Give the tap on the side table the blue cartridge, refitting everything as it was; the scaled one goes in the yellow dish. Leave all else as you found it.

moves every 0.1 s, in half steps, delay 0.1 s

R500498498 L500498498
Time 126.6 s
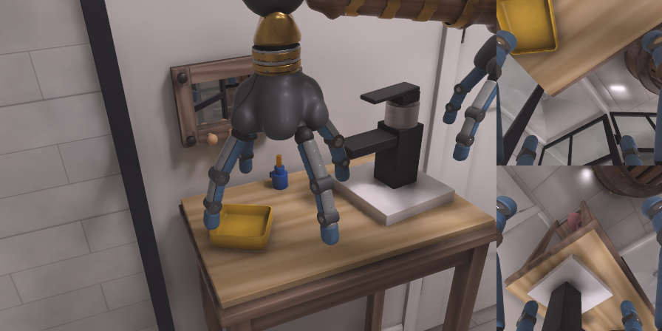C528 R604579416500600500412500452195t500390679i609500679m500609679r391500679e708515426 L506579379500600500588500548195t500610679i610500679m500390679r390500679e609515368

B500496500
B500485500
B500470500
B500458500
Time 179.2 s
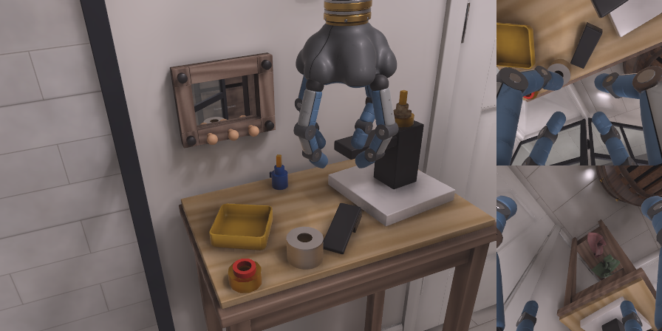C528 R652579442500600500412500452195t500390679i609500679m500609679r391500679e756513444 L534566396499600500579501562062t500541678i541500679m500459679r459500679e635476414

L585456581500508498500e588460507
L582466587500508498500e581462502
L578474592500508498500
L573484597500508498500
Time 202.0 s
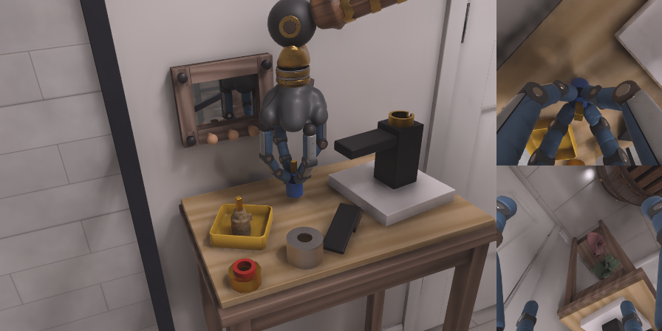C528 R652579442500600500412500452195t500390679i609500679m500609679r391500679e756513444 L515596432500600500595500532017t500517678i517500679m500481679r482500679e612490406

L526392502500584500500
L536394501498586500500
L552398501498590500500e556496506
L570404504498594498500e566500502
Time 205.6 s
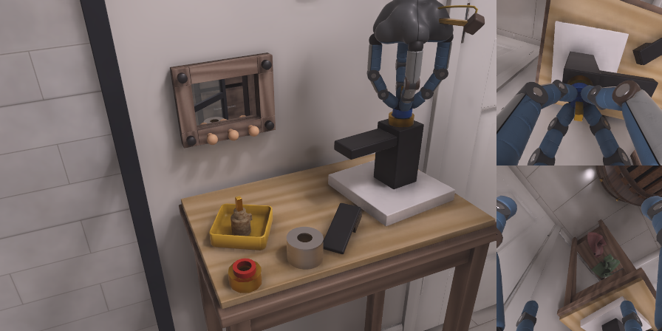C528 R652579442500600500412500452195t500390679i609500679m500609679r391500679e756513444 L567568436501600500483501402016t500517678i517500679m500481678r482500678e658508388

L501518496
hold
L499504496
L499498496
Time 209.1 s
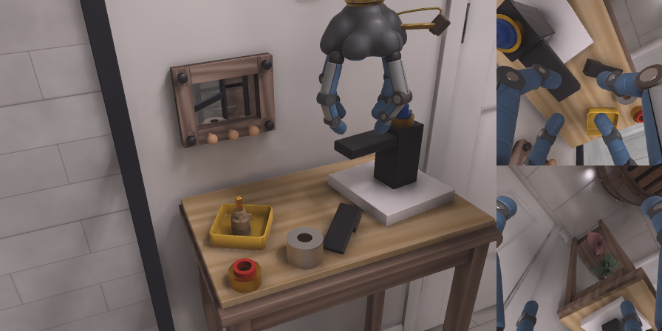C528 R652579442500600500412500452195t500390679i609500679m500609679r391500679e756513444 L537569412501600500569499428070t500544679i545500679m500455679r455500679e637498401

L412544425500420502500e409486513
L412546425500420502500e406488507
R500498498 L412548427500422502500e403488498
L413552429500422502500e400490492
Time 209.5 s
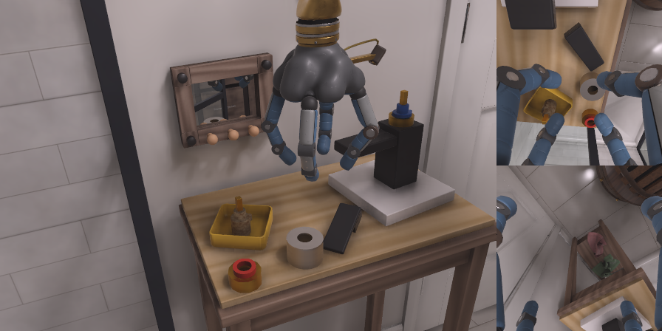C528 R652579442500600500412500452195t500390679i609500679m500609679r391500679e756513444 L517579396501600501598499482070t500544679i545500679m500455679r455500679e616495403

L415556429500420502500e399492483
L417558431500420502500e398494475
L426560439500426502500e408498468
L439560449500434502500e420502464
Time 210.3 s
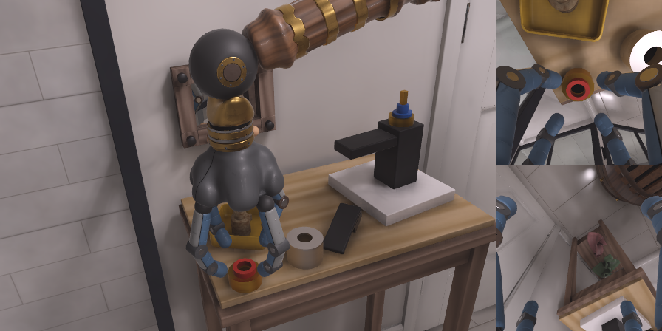C528 R651579442500600500412500452195t500390679i609500679m500609679r391500679e756513444 L490603374501600500573499569070t500544679i545500679m500455679r455500679e585495393

hold
hold
hold
hold
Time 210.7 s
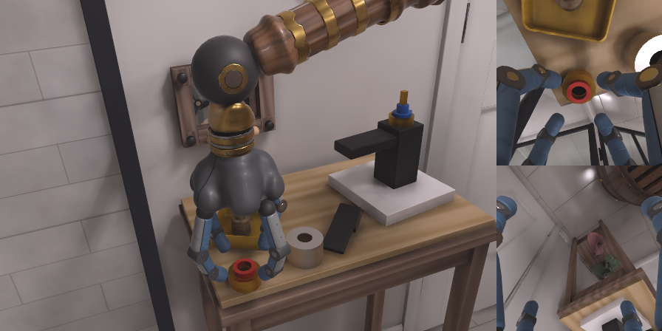C528 R652579442500600500412500452195t500390679i609500679m500609679r391500679e756513444 L490603374500600500572500569070t500544679i545500679m500455679r455500679e586495393

L502506502t500495500i496500500m500504500r504500500
L501518504i495500500r505500500
L501526504t500495500i495500500m500505500r505500500
L502528502t500495500i495500500m500505500r505500500
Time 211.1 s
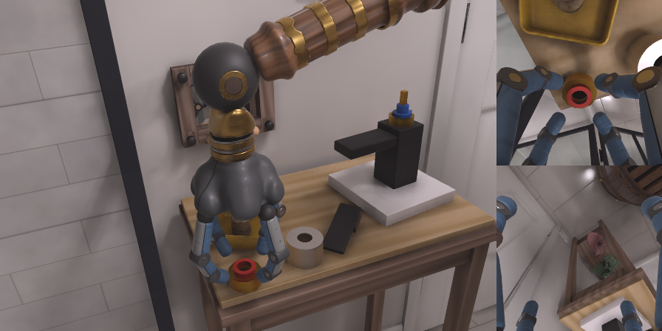C528 R652579442500600500412500452195t500390679i609500679m500609679r391500679e756513444 L490607375500600500572500569061t500539679i540500679m500459679r459500679e585496391

L502526500t500495500i495500500m500505500r505500500
L502520498t500495500i495500500m500505500r505500500
L502510498t500495500i495500500m500505500r505500500
Lt500495500i495500500m500505500r505500500
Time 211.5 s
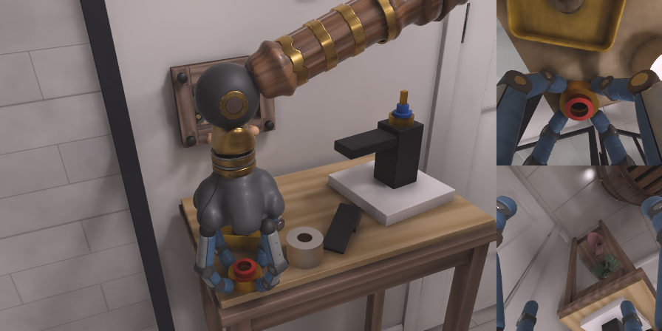C528 R652579442500600500412500452195t500390679i609500679m500609679r391500679e756513444 L490612376500600500572500569050t500534679i535500679m500464679r464500679e584498389

Lt500501500i495500500m500499500r499500500
Lt500496498i495500498m500505498r505500498
Lt500492496i490500495m500511495r512500495
Lt500487494i485500492m500517492r518500492
L502494500i484500493m500517493
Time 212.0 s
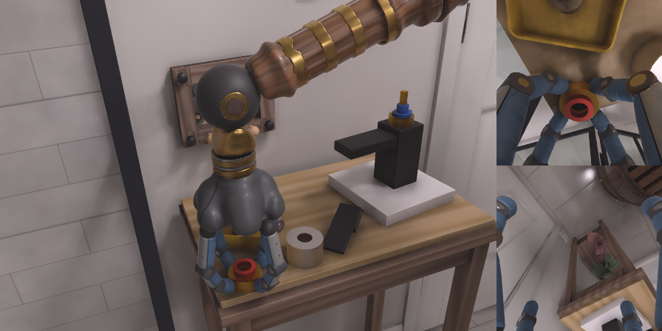C528 R652579442500600500412500452195t500390679i609500679m500609679r391500679e756513444 L490612376500600500572500569048t500533679i533500679m500466678r466500679e584498389

L504474501500498502500i485500493
L509452505500492502500e510478526
L529434522500474500500e528462544
L551424540500458500500e550454558
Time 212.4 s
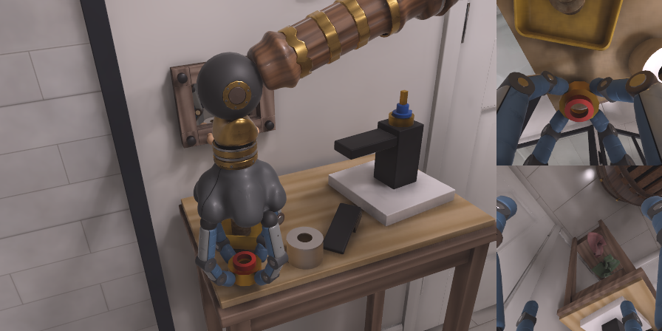C528 R651579442500600500412500452195t500390679i609500679m500609679r391500679e756513444 L492605377499600500568500573047t500532678i532500678m500466678r466500679e589494395

L567422552500450500500e566448564
L576426559500448498500e572444561
L580430562498446498500e575440555
L582434562498446498500e575436551
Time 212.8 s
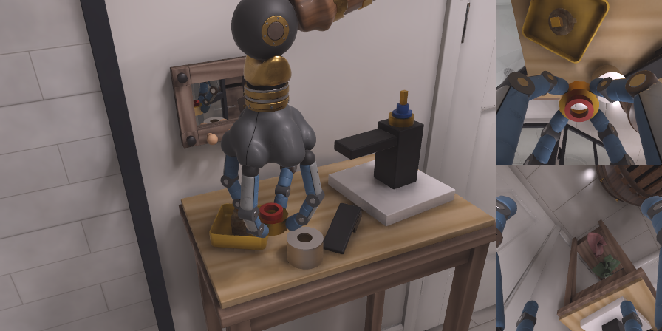C528 R652579442500600500412500452195t500390679i609500679m500609679r391500679e756513444 L506589388499600501537500593047t500532678i532500678m500466678r466500679e605481409

L584438565500446498500e576434545
L582438564500446498500e577434537
L584440565500446498500e578434532
L586442565500446498500e577434525
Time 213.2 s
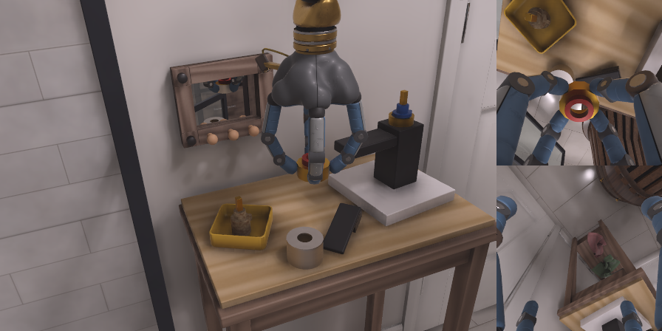C528 R652579442500600500412500452195t500390679i609500679m500609679r391500679e756513444 L524575403499600501496499600047t500532678i532500678m500466678r466500679e624467418

L585444567498446498500e578434519
L583446567498446498500e577438513
L585450567500446498500e578440507
L585452567500448498500e574440503
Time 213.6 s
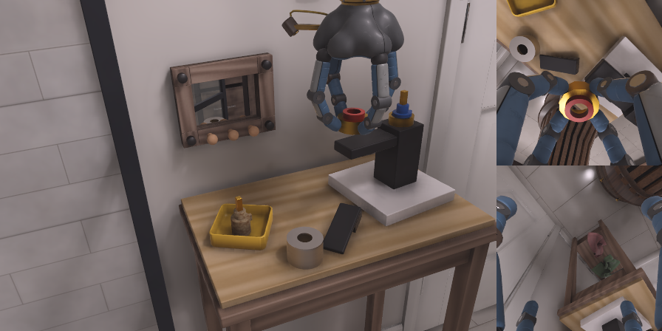C528 R652579442500600500412500452195t500390679i609500679m500609679r391500679e756513444 L543564417499600500456499590047t500532678i532500678m500466678r466500679e643452421

L583456567500448498500e569446498
L580466562500450498500e566454493
L568484550500460498500e546474492
L547506537500470498500e527494494
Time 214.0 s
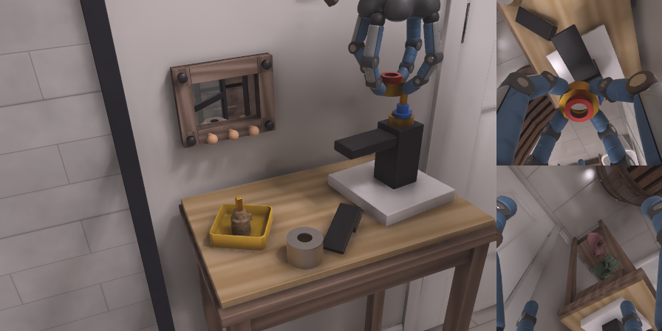C528 R652579442500600500412500452195t500390679i609500679m500609679r391500679e756513444 L562555432499600500425499567047t500532678i532500678m500466678r466500679e658442419

L523536520500482500500e505520497
L505556505t500489496i485501494e490536499
L498556498
L499538496
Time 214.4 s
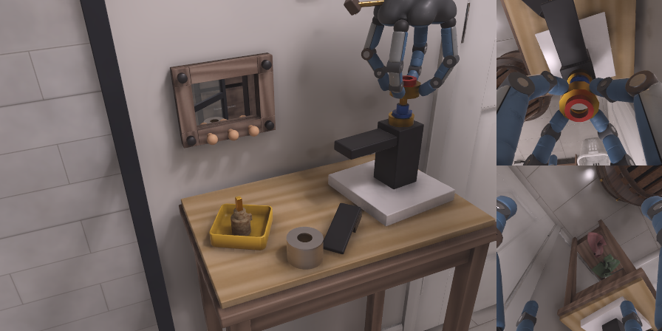C528 R652579442500600500412500452195t500390679i609500679m500609679r391500679e756513444 L566564436499600500418500558047t500532679i532500678m500466678r466500679e658448419

L501518496
hold
L501498496
hold
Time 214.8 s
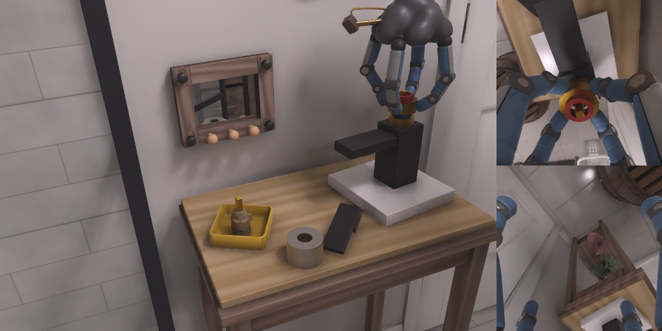C528 R652579442500600500412500452195t500390679i609500679m500609679r391500679e756513444 L566568436499600500419499558047t500532679i532500679m500466678r466500679e658449419

hold
hold
hold
L497500495
hold
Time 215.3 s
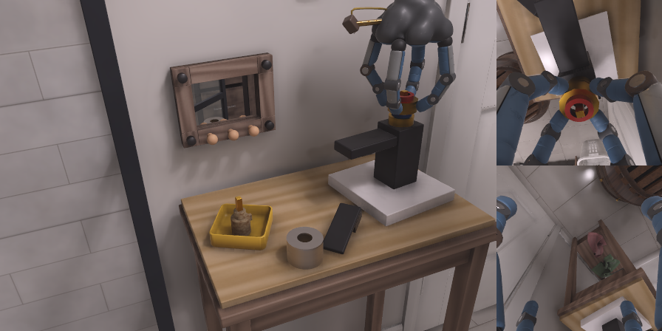C528 R652579442500600500412500452195t500390679i609500679m500609679r391500679e756513444 L566568436499600500419499558047t500532679i532500679m500466678r466500679e658450419

L498498498
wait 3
L500500498
L502502498
L502506498502500500500
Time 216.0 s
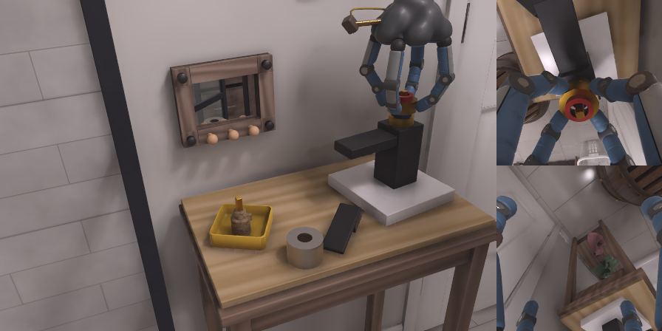C528 R652579442500600500412500452195t500390679i609500679m500609679r391500679e756513444 L566568436499600500419499558047t500532679i532500679m500466678r466500679e658450419

L500508498
L499510496
L499512496
L498512498
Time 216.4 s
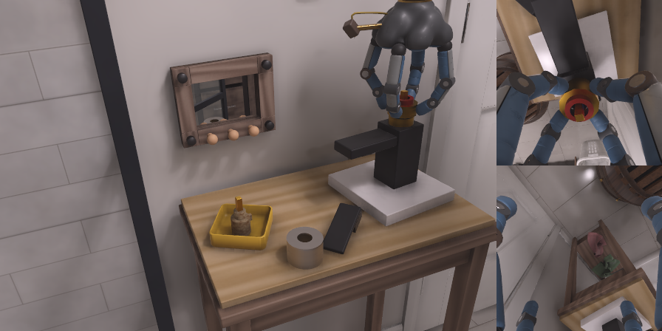C528 R652579442500600500412500452195t500390679i609500679m500609679r391500679e756513444 L566571436499600501419499558047t500532679i532500679m500466678r466500679e657451418

L500510498500506500500
L500506498500540500500
L499500496500574500500e503522494
L499500496500592500500
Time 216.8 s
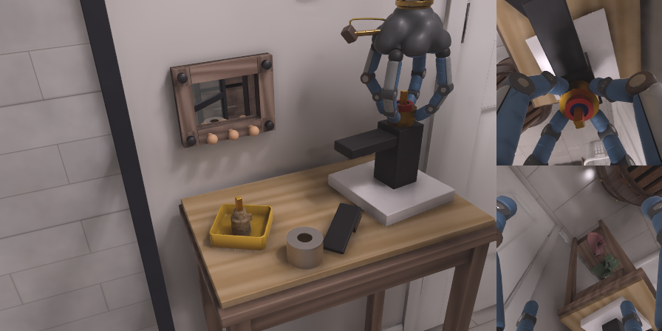C528 R652579442500600500412500452195t500390679i609500679m500609679r391500679e756513444 L566572436499600501432499574047t500532679i532500679m500466678r466500678e658455417

L499502496500598500500e505532491
L499500496500600500500
L499500496500600500500e506534489
L499500496500598502500i485502493m500515494r516499493
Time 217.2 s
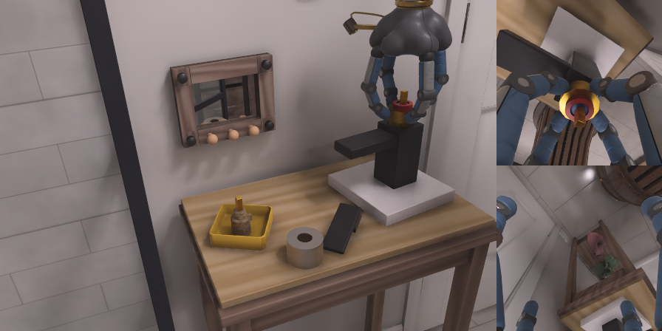C528 R652579442500600500412500452195t500390679i609500679m500609679r391500679e756513444 L566572437500600501500499600047t500533679i532500679m499466678r466500678e660461415

L499500494500598502500e506536487
L499500494500598500500
L499502496500598500500
L499500496500600502500e502540484
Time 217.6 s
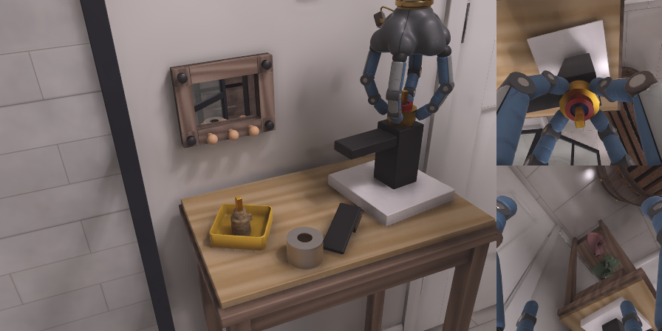C528 R652579442500600500412500452195t500390679i609500679m500609679r391500679e756513444 L566572437500600501568499573047t500533679i532500679m500466678r466500678e663470412

L499500494500600502500
L499502496500598500500
L497500495498598502500e499544482
L497500495500598502500
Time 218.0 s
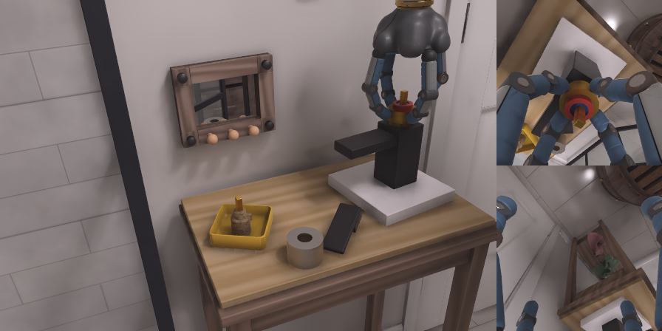C528 R652579442500600500412500452195t500390679i609500679m500609679r391500679e756513444 L567572437500600501600500506047t500533679i533501679m500466678r466500678e664478407

L497502495500600500500
L497500495500602500500e494548475
L497500495500602502500
L497502495500602502500e492550471
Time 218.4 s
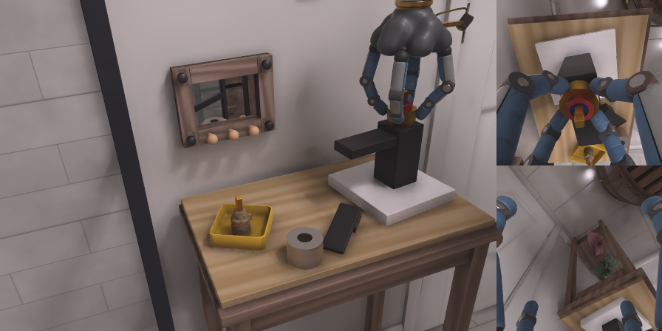C528 R652579442500600500412500452195t500390679i609500679m500609679r391500679e756513444 L567572436500600500576500435047t500533679i533501679m500466678r466500678e664489401

L497500495500602502500
L496500497500602500500e486550468
L496500497500604500500
L498500498502606500500e481552463
